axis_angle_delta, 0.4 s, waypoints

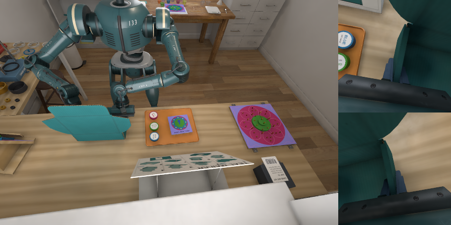R 509 -227 57, 46 0 -89, 0 -100 0, 9. L 503 3 59, 48 1 -88, 0 -100 -1, 9. Base. Camera 934 168 774, -59 9 -80, 6 100 6

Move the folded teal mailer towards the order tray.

right position: 0.0 0.1 -0.1; rotation: -0.91 -0.22 -0.35 0.6; gripper: 0.0
left position: -0.1 -0.1 0.1; rotation: -0.93 0.16 -0.34 1.3; gripper: 0.0
base: 0.4 4.9 0.1
